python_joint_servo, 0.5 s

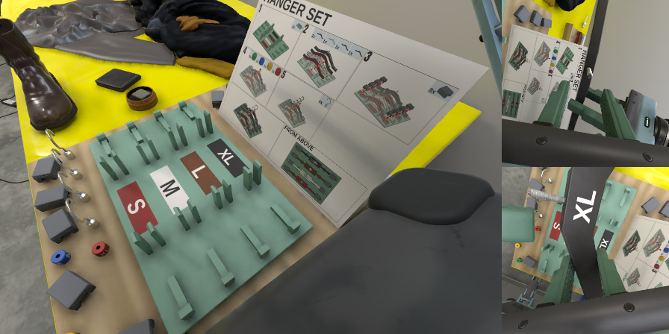R joints 161 20 -84 61 -66 109 13, 564 -126 408, 12 17 -98, 59 -80 -7, 29. L joints 134 14 -50 76 95 -71 -98, 587 -58 439, 28 -84 -47, 9 -46 88, 40. Torso joints 270. Base. Head -34 52. Camera 217 -42 413, 51 -34 -79, -56 -83 0
right.servo_j([2.803, 0.350, -1.463, 1.063, -1.148, 1.898, 0.234])
right.gripper.move(0.029)
left.servo_j([2.347, 0.237, -0.867, 1.328, 1.656, -1.245, -1.716])
left.gripper.move(0.040)
torso.move(0.270)
base.move(0.000, 0.000, 0.000)
head.move(-0.591, 0.909)

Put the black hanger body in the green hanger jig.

right.servo_j([2.803, 0.351, -1.463, 1.064, -1.149, 1.897, 0.234])
right.gripper.move(0.001)
left.servo_j([2.329, 0.138, -0.883, 1.171, 1.628, -1.201, -1.819])
